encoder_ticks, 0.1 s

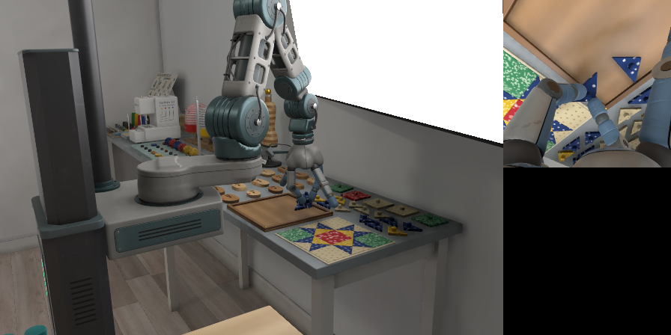R joints 17 -37 12 141 2 22 19, 474 36 67, 7 0 -100, 100 1 7, 10, tips 0 -14 158, 122 0 140, 0 14 158, -121 0 141. Torso joints 569. Base. Camera -245 -963 465, 46 85 -24, 87 -48 -3
2236,1632,2189,3656,2067,2304,2262,10,0,-14,158,122,0,140,0,14,158,-121,0,141,569,0,0,2048

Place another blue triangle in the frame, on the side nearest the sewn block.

2285,1465,2160,3714,2071,2282,2379,7,0,-13,157,122,0,140,0,12,157,-122,0,140,569,0,0,2048
